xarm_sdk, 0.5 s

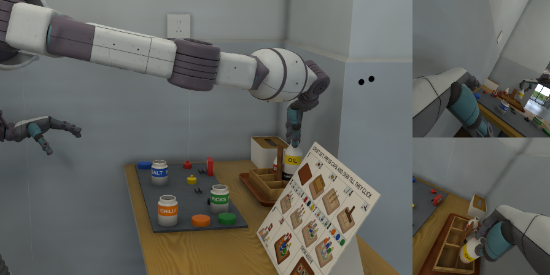R 832 -515 196, 2 5 -100, 73 68 5, 14, tips 21 38 153, 34 70 155, 9 75 154. L 373 115 139, 35 -85 -39, -92 -25 -29, 119, tips 21 14 152, 30 -130 154, 6 -130 154. Base. Camera -662 -1641 672, 68 69 -25, 72 -70 2
right.set_servo_cartesian([832.1, -515.4, 195.8, 177.2, -1.0, 132.8])
right.set_gripper_position(97)
right.move_thumb(20.7, 38.4, 153.3)
right.move_index(33.7, 70.1, 155.2)
right.move_middle(9.0, 74.7, 154.2)
left.set_servo_cartesian([372.8, 115.2, 139.0, -143.4, -61.3, -107.8])
left.set_gripper_position(850)
left.move_thumb(21.4, 13.6, 151.9)
left.move_index(29.9, -129.7, 153.6)
left.move_middle(5.8, -130.2, 154.5)
base.move(0.0, 0.0, 0.0)

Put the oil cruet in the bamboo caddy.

right.set_servo_cartesian([840.6, -525.2, 168.6, 177.5, -0.3, 132.6])
right.set_gripper_position(0)
right.move_thumb(25.8, 60.4, 146.3)
right.move_index(31.0, 57.5, 150.3)
right.move_middle(8.5, 64.8, 149.4)
left.set_servo_cartesian([372.7, 115.2, 139.7, -143.2, -61.3, -108.0])
left.move_index(29.9, -129.6, 153.6)
left.move_middle(5.8, -130.1, 154.5)
base.move(-0.1, 0.0, 0.0)
